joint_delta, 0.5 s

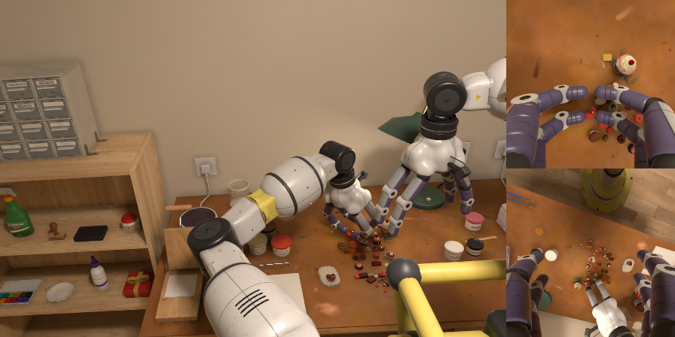R joints 129 14 -104 97 -54 84 146, 571 0 269, 0 0 -100, -33 94 0, 202, tips 29 -117 235, 29 116 235, -29 116 235, -29 -116 235. L joints 80 28 -73 86 -98 85 -84, 820 112 20, 13 -25 -96, -77 -64 7, 12, tips 30 19 209, 29 -18 208, -29 -23 211, -29 22 211. Torso joints 466. Camera -336 431 958, 87 2 -50, -1 -100 -6

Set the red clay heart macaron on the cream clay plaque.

L506500503500504506501499t500500500i500500500m500506498r500494498
